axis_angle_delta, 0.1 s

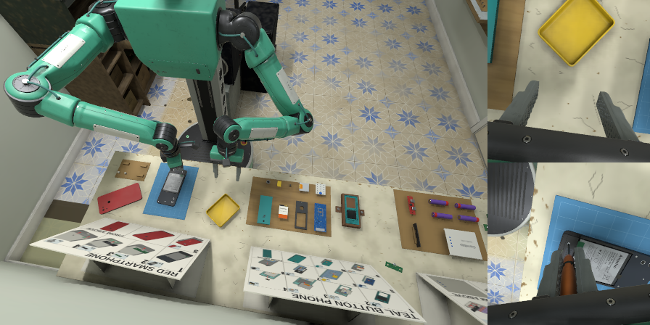R 456 35 883, -1 -1 -100, 92 40 -1, 15. L 491 237 919, 35 -1 -94, -2 -100 1, 71. Base. Camera 877 368 1751, -48 -8 -88, -14 99 -2

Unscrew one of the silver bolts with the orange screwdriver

right position: 0.1 -0.2 -1.8; rotation: 0.01 -0.01 1.00 30.0; gripper: 0.0
left position: 0.1 0.0 -0.1; rotation: 0.24 0.97 -0.10 0.1
base: 0.0 0.0 0.0
